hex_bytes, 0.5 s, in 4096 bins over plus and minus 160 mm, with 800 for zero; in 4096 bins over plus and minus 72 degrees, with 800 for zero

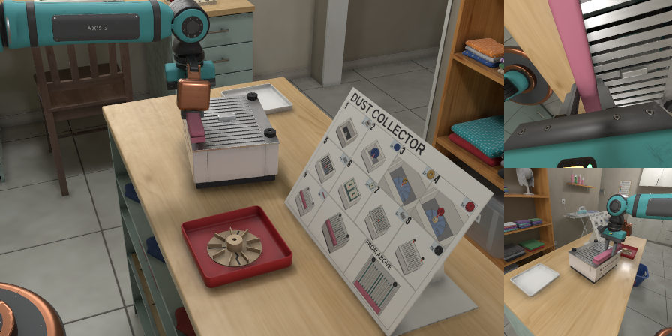R -139 631 1236, 0 100 0, 98 0 20, 31. Camera 775, 0 54 84, 100 -1 0

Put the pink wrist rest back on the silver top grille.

8017FB839800800800FEE
